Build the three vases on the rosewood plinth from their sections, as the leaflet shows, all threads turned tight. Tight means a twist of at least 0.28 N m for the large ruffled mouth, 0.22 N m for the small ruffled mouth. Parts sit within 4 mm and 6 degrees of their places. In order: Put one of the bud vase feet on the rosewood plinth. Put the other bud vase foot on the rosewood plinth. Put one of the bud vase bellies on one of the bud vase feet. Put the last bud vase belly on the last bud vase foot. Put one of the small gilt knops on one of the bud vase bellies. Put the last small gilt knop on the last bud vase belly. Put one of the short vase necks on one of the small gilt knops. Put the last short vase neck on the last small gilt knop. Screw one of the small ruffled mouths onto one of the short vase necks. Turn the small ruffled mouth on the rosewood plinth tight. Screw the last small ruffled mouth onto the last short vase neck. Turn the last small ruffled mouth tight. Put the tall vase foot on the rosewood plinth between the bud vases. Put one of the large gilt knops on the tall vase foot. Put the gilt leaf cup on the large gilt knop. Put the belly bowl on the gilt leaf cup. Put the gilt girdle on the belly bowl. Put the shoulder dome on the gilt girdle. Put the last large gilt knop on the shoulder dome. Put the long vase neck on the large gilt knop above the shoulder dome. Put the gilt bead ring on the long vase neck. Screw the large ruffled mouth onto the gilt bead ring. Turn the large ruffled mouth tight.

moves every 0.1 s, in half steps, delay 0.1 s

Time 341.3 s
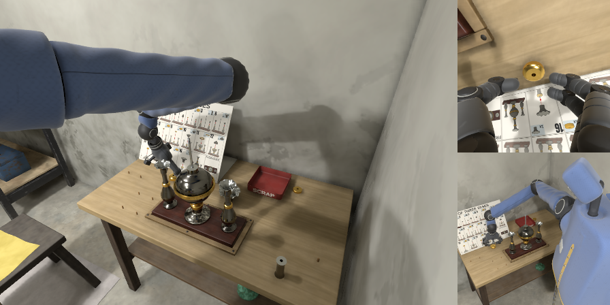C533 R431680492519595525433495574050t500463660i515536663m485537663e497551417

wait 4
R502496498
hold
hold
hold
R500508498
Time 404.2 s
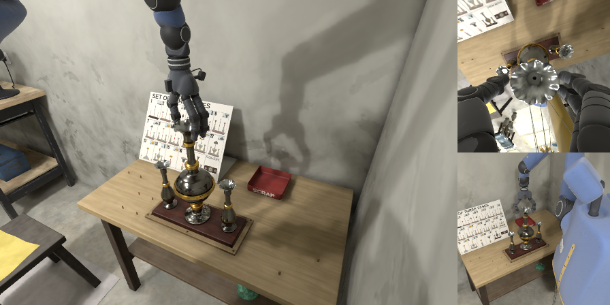C533 R466589428501600498572498431094t500441677i515558678m485558678e499425359

R499488496500400500500e477482507
R499488496500400502500e478482502
R499490494500400502500
R499488494500400502500
R499488496500402502500
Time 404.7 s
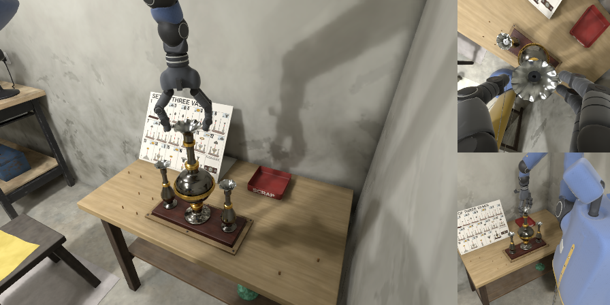C533 R466587428502600499599498517094t500441677i515558678m485558678e492419359

R499488496500404502500
R499492496500434500500
R499494496500474500500
hold
hold
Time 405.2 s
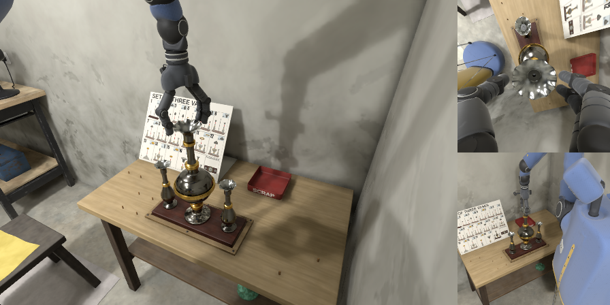C533 R466586428501600500574499568094t500441677i515558678m485558678e489416358

Rt500502500i500497500m500498500
Rt500511500i500489500m500489500
Rt500512500i500488500m500488500
Ri500489500m500488500
Rt500500499i500499500m500499500
Rt500505499i500496499m500496499
Rt500510499i500493499m500492499
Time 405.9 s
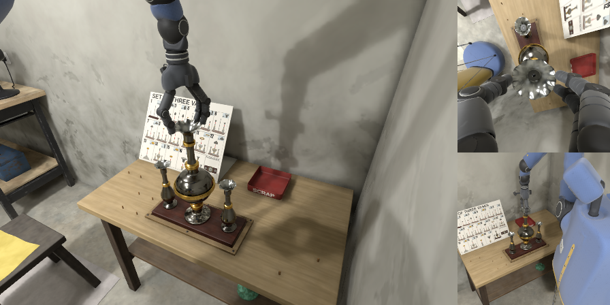C533 R466586428501600500574499567082t500447677i515551678m485552678e489415358

Rt500512499i500491499m500490499
R499498496500502500500t500513499i500489499m500488499
R500498498500532500500
R498498498500568500500e513512505
R498498498502590500500
R500498498502600500500
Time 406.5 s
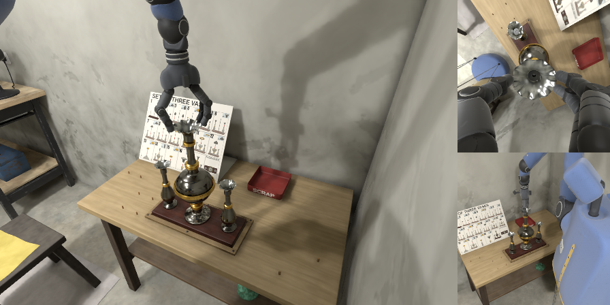C533 R466586428501600499592499540079t500449676i515550678m485552678e490416358

R500498498500602500500
R497498496500600500500
R498500498500600498500
R498498498500600498500
R497498496500600500500e519518502
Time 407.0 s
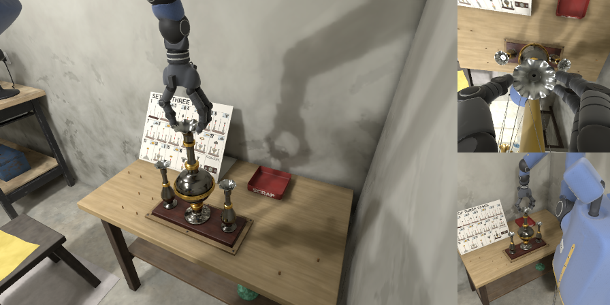C533 R466586428501600499591499459079t500449676i515550678m485552678e495421356

R497500496500598500500
R497500496500600500500
R497498496500600500500
R497498496500600500500
R498500498500600500500
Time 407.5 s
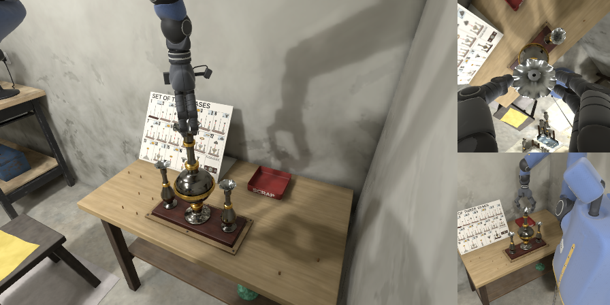C533 R467586428499600499514499401079t500449676i515550678m485552678e501424353

R496500499500600500500
R496498499498600500500
R496500499498602500500
R496500499500598500500e515518501
R496498499500596498500
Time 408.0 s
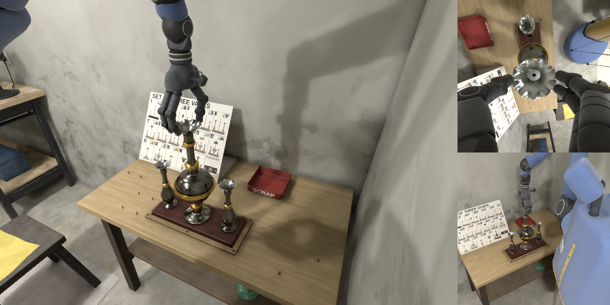C533 R467586428498600499429498430079t500449676i515550678m485552678e506430351

R496500499500596500500
R496500499500596500500
R498500498500596500500
R498500500500596500500
R498500500500594500500
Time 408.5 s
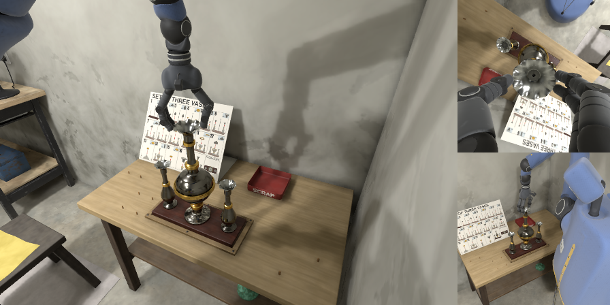C533 R467586427499600501401499510079t500449676i515549678m485551678e510433349

R498500498500596500500
R498500498500596500500
R498500500500596500500
R498500498500596500500
R498500498500594500500
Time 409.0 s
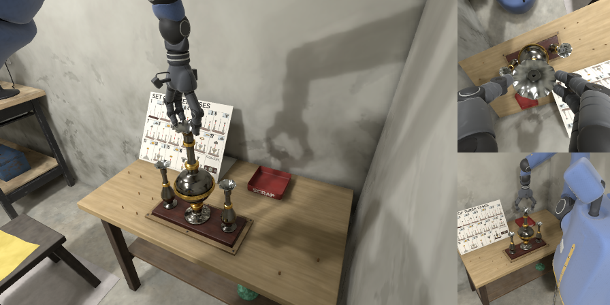C533 R466586427500600501445500583079t500449676i515549678m485551678e513437349

R498500498500594500500
R498500498502596500500e507514505
R498500498502598500500
R498498498500576500500
R500500498500536500500
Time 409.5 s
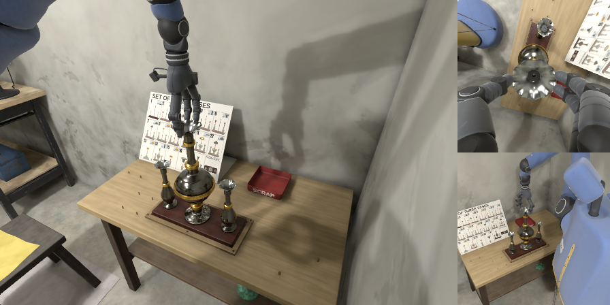C533 R466586427501600501528499596079t500449676i515549678m485551678e516440348

hold
hold
R497498496500496500500t500509500i500493500m500492500
R498500498500492500500t500503500i500497500m500497500
R500500498500486500500t500499500i500501500m500501500
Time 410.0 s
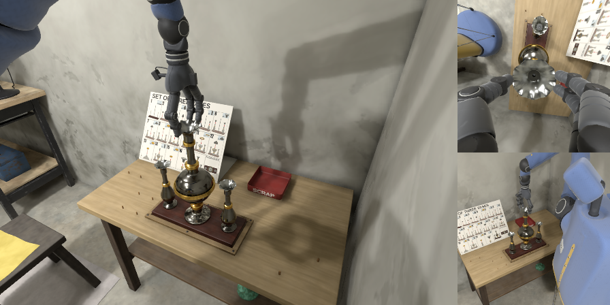C533 R466586427501600500536499593079t500449677i515550678m485551678e516441349

R499498496500476500500t500498500i500502500m500502500
R499498496500448500500t500497500i500503500m500503500
R499498496502418500500t500496500i500504500m500504500
R500498498502404500500t500493500i500506500m500505500
R500498498500404500500t500494500
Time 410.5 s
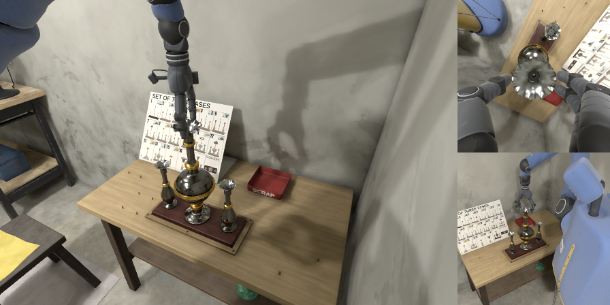C533 R466586427500600501490499599088t500444677i515554678m485555678e515440348

R500498498500404500500t500497500m500502500
R502496498500404500500
R502496498500404500500
R500498498500404500500
R500498498500404500500e487486507
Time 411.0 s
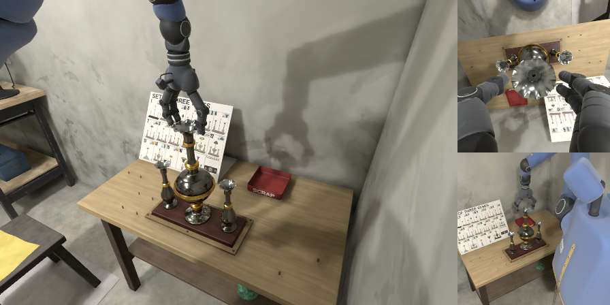C533 R466586427500600501422499562095t500440677i515558678m485558678e513436349

R500496498500404500500
R500496498500404502500
R500498498500402502500
R500498498502404500500
R500498498502404500500
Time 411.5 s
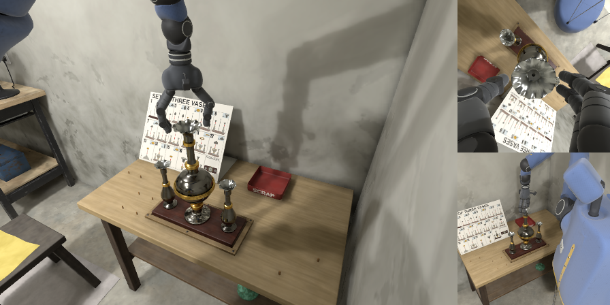C533 R467586427498600500405498469095t500440677i515558678m485558678e509433350

R500498498500404500500
R498496500500406500500e483486518
R498496500500404500500
R498496498500402500500
R498498498500398502500
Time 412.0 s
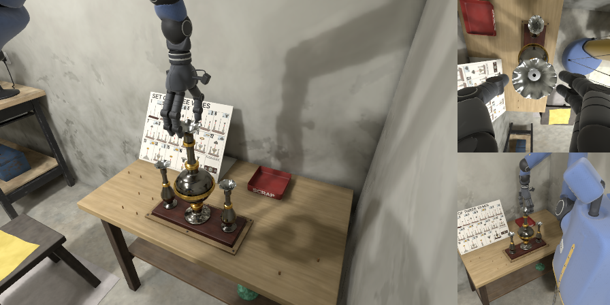C533 R467586428499600498463498407095t500440677i515558678m485558678e504428352

R498498498500398502500
R498498498502400500500
R498496498502400500500e479484515
R497496496500400500500
R497496496500400500500
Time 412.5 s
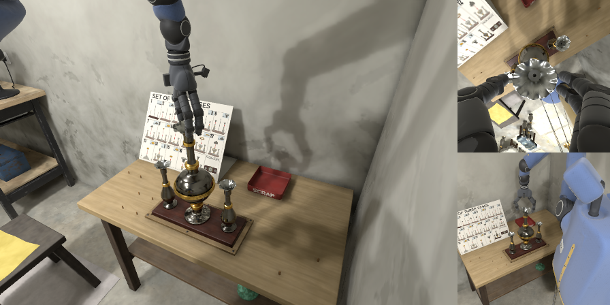C533 R466586428500600498553498415095t500440677i515558678m485558678e499424355

R497498496500400502500
R497498496500400502500
R497498496500400500500
R499496496500400500500e480486512
R499496496500400500500
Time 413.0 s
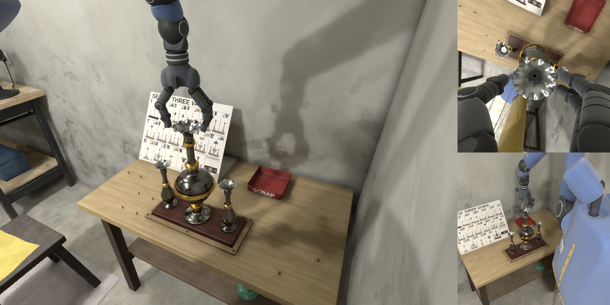C533 R466586428501600499600499492095t500440677i515558678m485558678e494420357

R497496495500400502500
R497496495500404502500
R499496496502422500500
R501498496502458500500
hold
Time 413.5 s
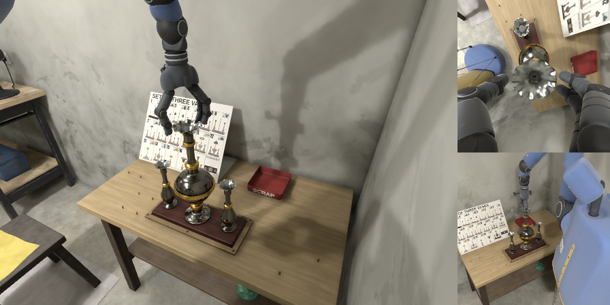C533 R466586428502600500575499566095t500440677i515558678m485558678e489416358

hold
R500496498
Rt500509500i500492500m500492500
Rt500513500i500487500m500488500
Rt500512500m500488500
Rt500499500i500500501m500499500
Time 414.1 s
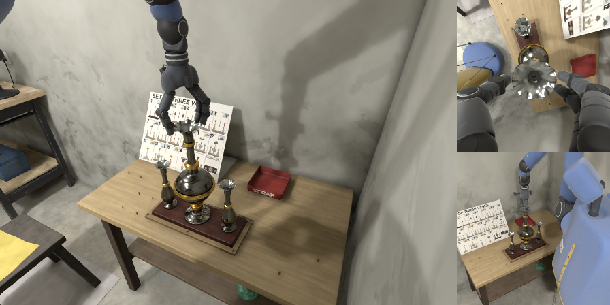C533 R466586428501600500574499567083t500447677i515552678m485553678e489416358

Rt500503500i500499500m500497500
Rt500508499i500495499m500493499
Rt500511499i500491499m500490499
hold
R499498496500518500500t500512499i500489500m500488500
R500498498500558500500m500488499
R500498498500588500500i500490499e516516507
R500498498500600500500t500512499
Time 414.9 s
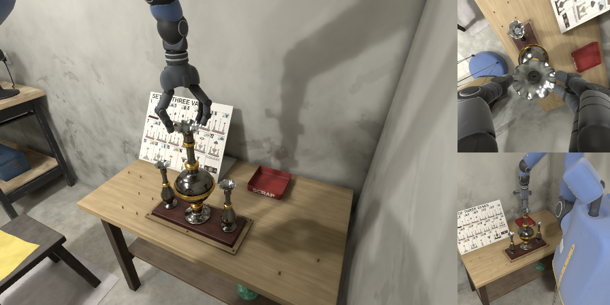C533 R466586428501600500589499545079t500449677i515550678m485552678e490417358

R500498498500600500500
R500500498500600500500
R500500498500600500500
R500498498500600500500
R500498498500602500500
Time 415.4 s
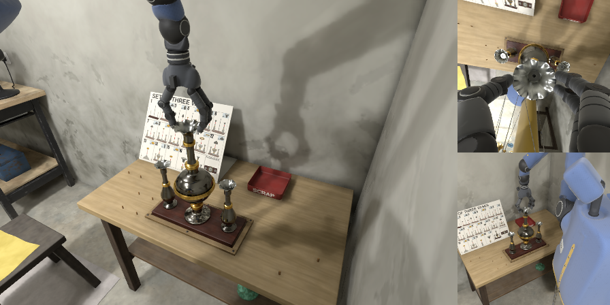C533 R466586428501600499590499456079t500449677i515550678m485552678e495420356

R499500496500600500500e520520500
R499500496500602500500
R499498496500602500500
R500498498500600500500
R499500496500600500500
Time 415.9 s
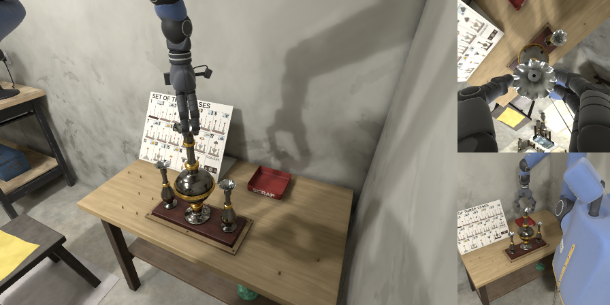C533 R467586428499600499519499402079t500449677i515550678m485552678e501425354

R497500496500600500500
R497498496500600500500
R498500498500600500500
R498500498500600500500
R497498496498598500500e513516502
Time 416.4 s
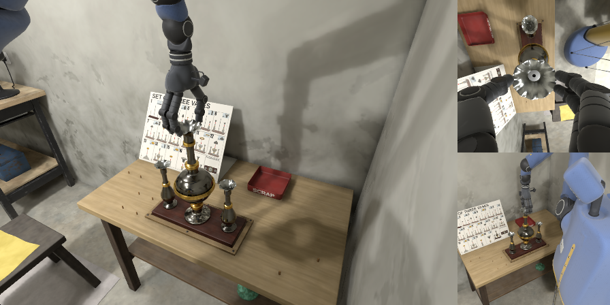C533 R467586427498600500433499426079t500449677i515550678m485552678e506430351

R498500498500596500500
R498500498500596498500
R498498498500596498500
R498500498500596500500
R498500498500596500500
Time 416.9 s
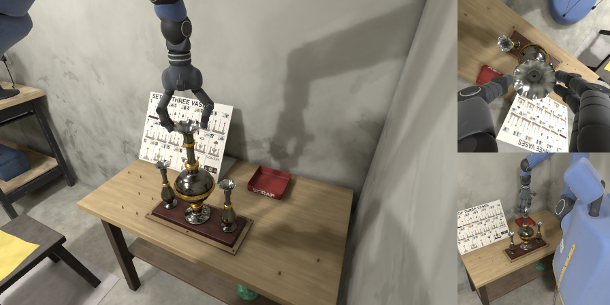C533 R467586427499600500400499505079t500449677i515550678m485552678e510433349

R498500498500596500500
R498500498500594500500
R498500498500596500500
R498500498500596500500
R498500498500596500500
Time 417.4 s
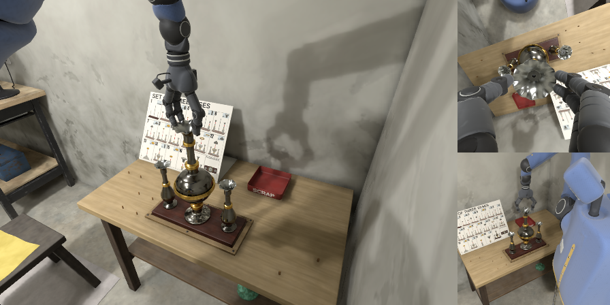C533 R466586427500600501440499580079t500449677i515550678m485552678e513437348

R498500498500596498500
R498500498500596498500
R498500498500596500500e506514509
R500498498500584500500
R500498498500548500500
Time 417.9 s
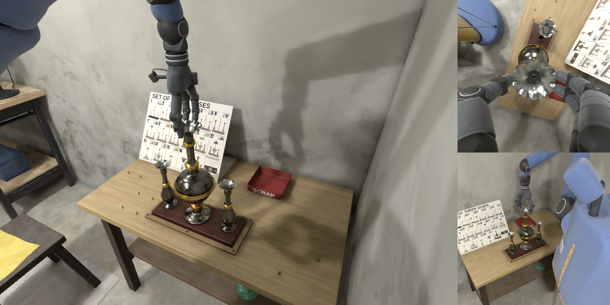C533 R466586427501600501516499599079t500449677i515550678m485552678e516441349

R499500496500516500500
hold
hold
R499500496500496500500t500508499i500493500m500492500
R499500496500492500500t500502500i500498500m500498500
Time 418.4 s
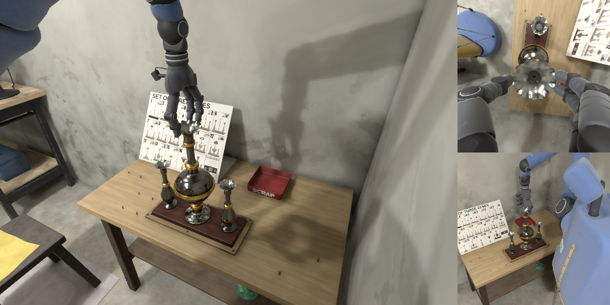C533 R466586427501600501537499593079t500449677i515550678m485552678e516441349

R499498496500486500500t500499500i500501500m500501500
R499498496500476500500t500498500i500502500m500502500
R499498496500448500500t500496500i500503500m500503500
R501498496500420500500t500494500i500505500m500505500
R501498496500404500500t500493500i500506500m500505500
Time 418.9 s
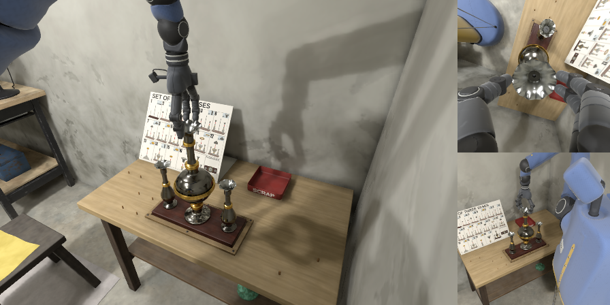C533 R466586427500600501508499600085t500446677i515553678m485555678e516441349

R502498498500402500500t500496500m500503500
R502498498500404500500
R502498498500404500500
R500496498500404500500
R500496498500404500500
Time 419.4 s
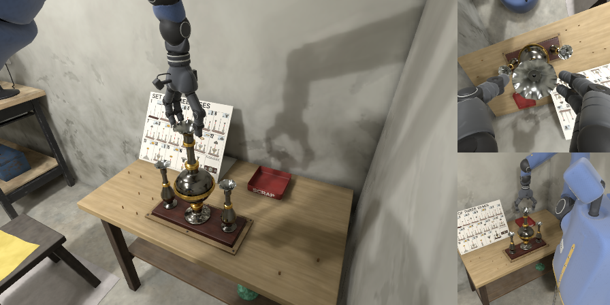C533 R466586427500600501427499569095t500441677i515558678m485558678e513437348

R502496498500406500500
R502498498500406500500e487488509
R500498500500404502500
R500498500500404502500
R500498500502404500500
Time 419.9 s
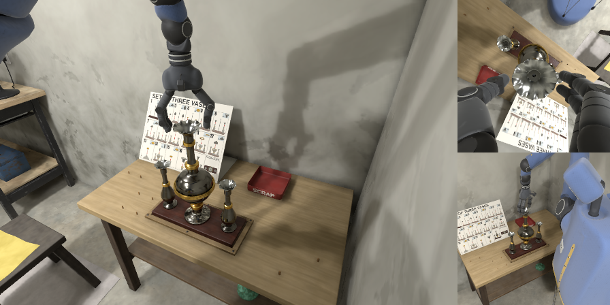C533 R467586427499600500401499487095t500441677i515558678m485558678e510433349

R500498498502404500500
R498496498500404500500
R498496500500404500500e481486518
R498496500500402500500
R498498498500400500500
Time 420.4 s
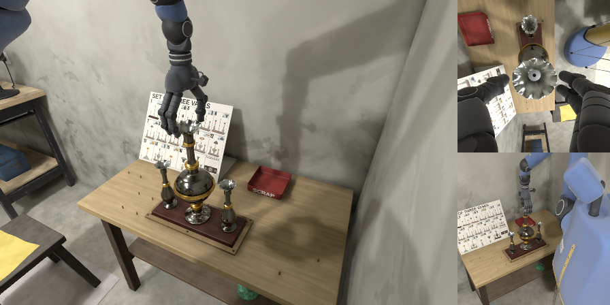C533 R467586428499600499440499420095t500441677i515558678m485558678e506430352

R496498499500400502500
R498498498500400502500
R498496498502400500500
R498496498502400500500e479486515
R497496496500400500500
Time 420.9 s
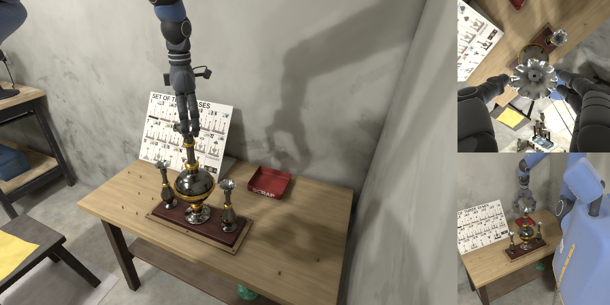C533 R466586428500600499537499407095t500441677i515558678m485558678e501425354

R497496496500400500500
R495498497500400502500
R497498496500400502500
R499498496500398500500
R499496494500398500500e480486514
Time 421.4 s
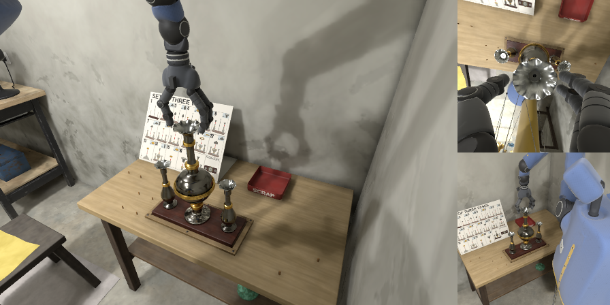C533 R466586428501600499597499474095t500441677i515558678m485558678e495421357

R497496495500400500500
R497496496500402502500
R499498496500404502500
R501496496500422500500
R501496496502460500500
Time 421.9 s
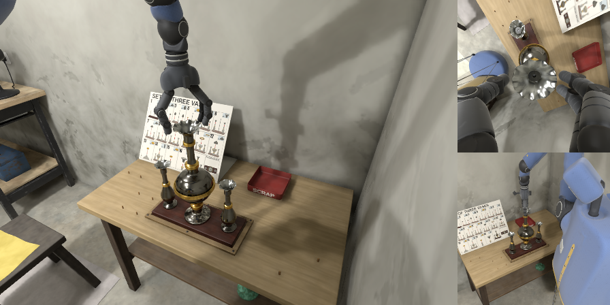C533 R466586428501600499580499559095t500441677i515558678m485558678e490417358

hold
hold
Rt500504500i500496500m500496500
Rt500513500i500488500m500488500
R498498498500500500500i500488500m500488500
Rt500505500i500495500m500495500
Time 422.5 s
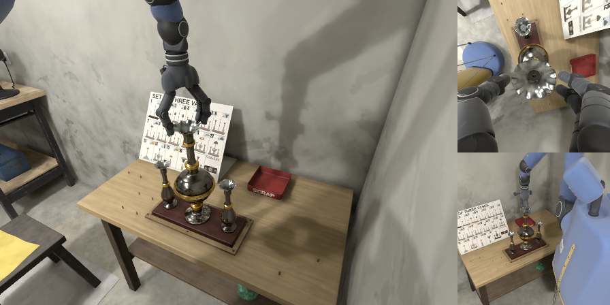C533 R466586428501600500574499568086t500445677i515554678m485554678e490416358

R499498496t500501500i500499500m500498500
Rt500507499i500496500m500494500
R499498496500504500500t500511499i500493500m500491500
R498498498500536500500e504508507
R498498498500572500500t500513499i500490499m500488499
R500498498500592500500m500487499
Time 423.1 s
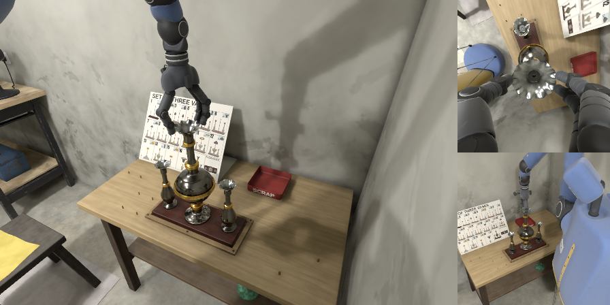C533 R466586428501600500580499560080t500449677i515551678m485552678e490416358

R500498500500600500500i500489499
R500498500500600500500
R500498498500600500500
R500498498500600500500
R500498498500600500500e521520504
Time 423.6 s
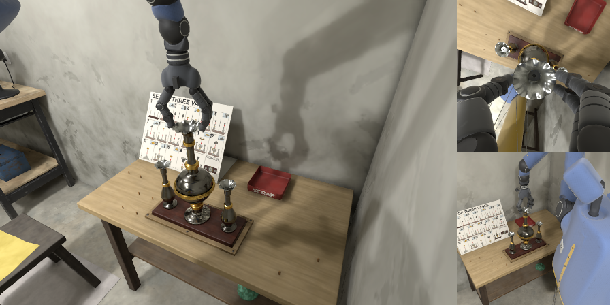C533 R466586428501600499597499475079t500449677i515550678m485552678e495420357

R498500498500600500500
R498498498500600500500
R500498498500600500500
R500500498500600498500
R500498498500600498500
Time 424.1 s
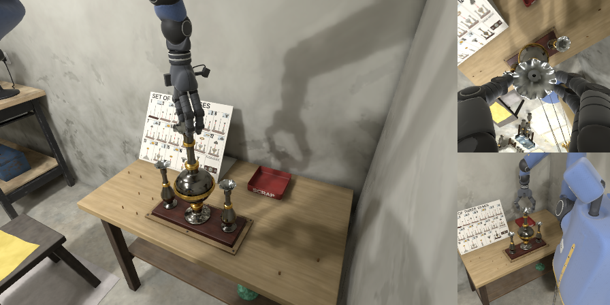C533 R467586428499600498538499408079t500449677i515550678m485552678e500425354

R498498498500600500500
R498500498500600500500
R500500498500600500500e516520499
R498498498500600500500
R498498498500598498500
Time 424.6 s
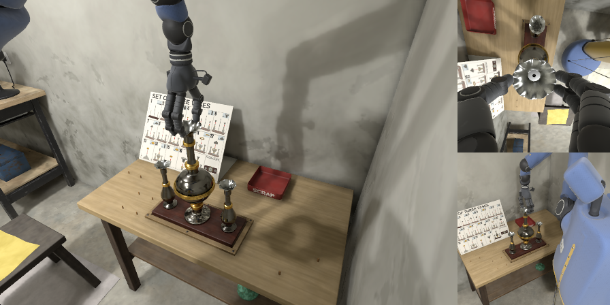C533 R467586428499600499458498409079t500449677i515550678m485552678e506429352

R498500498500596498500
R498500498500596500500
R500500498500596500500
R500500498500596500500
R498500498500596500500
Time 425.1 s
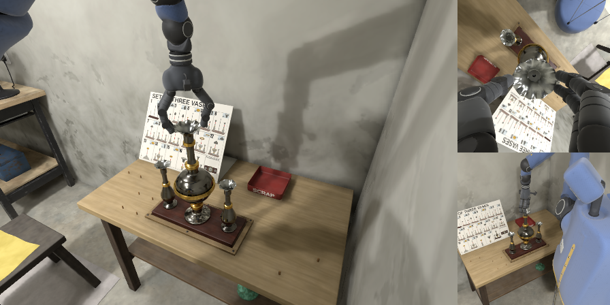C533 R467586427499600500401499486079t500449677i515550678m485552678e510433349

R498500498500596498500
R498498498500596498500
R498500500500596500500
R498500498500594500500
R498498498500596498500e507514507
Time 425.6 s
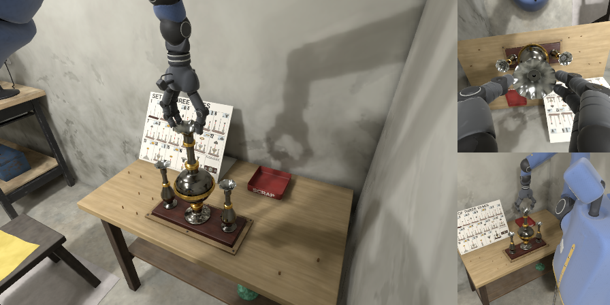C533 R466586427499600501426499567079t500449677i515550678m485552678e513438348

R498500498500596498500
R498500498500596500500
R498500498500594500500
R500500498500594500500
R500500498500572498500
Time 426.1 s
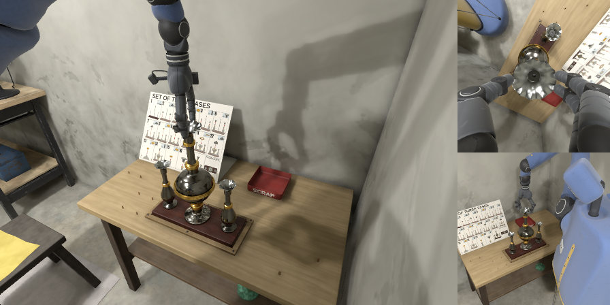C533 R466586427500600501505499600079t500449677i515550678m485552678e516441348

R500500498500534498500
R500500498500508500500
hold
Rt500511499i500491500m500489500
R499500496500496500500t500505500i500496500m500495500
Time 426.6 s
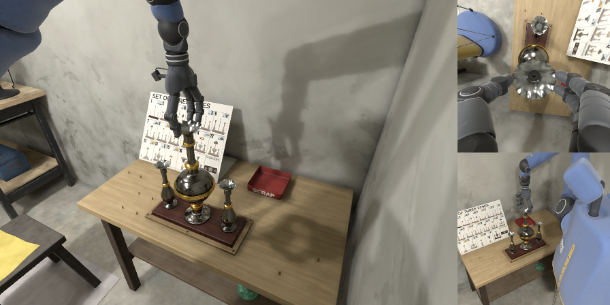C533 R466586427501600500537499593079t500449677i515550678m485552678e517443349

R499500496500494500500t500499500i500501500m500501500
R500498498500488500500t500498500i500501500m500501500
R499498496500482500500t500497500i500502500m500503500
R499498496500460500500t500497500i500504500m500504500
R499498496500428500500t500493500i500507500m500506500
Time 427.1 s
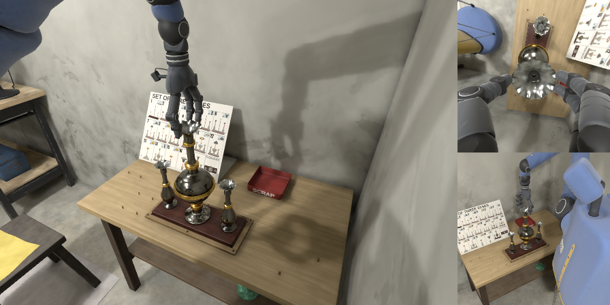C533 R466586427501600500530499595084t500446677i515552678m485554678e517442349

R500498498500408500500t500495500m500503500
R502496498502404500500i500503500e490484502
R502496498502404500500
R501496496500404500500
R501498496500404500500
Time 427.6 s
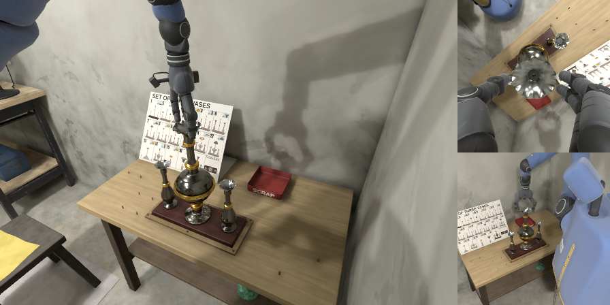C533 R466586427500600501454499589094t500441677i515558678m485558678e514438348

R502498500500404500500
R500498500500404500500
R500498500500404500500
R500496498500404500500
R500496498500406500500
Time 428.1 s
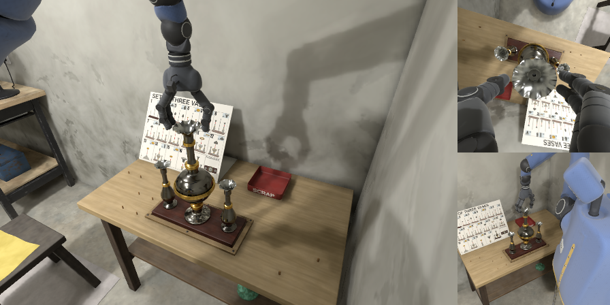C533 R467587427499600500402499519094t500441677i515558678m485558678e511435349

R500498498500404500500e486488511
R500498498500404502500
R498498500500402502500
R498496500500402500500
R498498500502404500500
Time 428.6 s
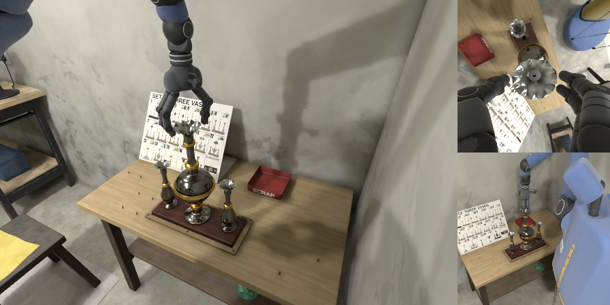C533 R467587428498600499423498436094t500441677i515558678m485558678e508431351

R498496498502404500500
R497496496500402500500e481484516
R498496498500404500500
R498498498500402500500
R498498498500400502500
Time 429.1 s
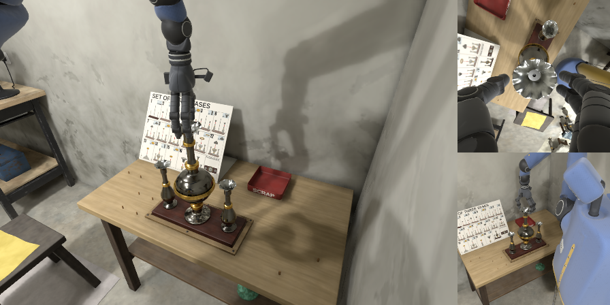C533 R467586428500600498493498400094t500441677i515558678m485558678e502426354

R498498498500400502500
R498496498500400500500
R497496496502400500500e479484515
R495496497500402500500
R497496495500404500500
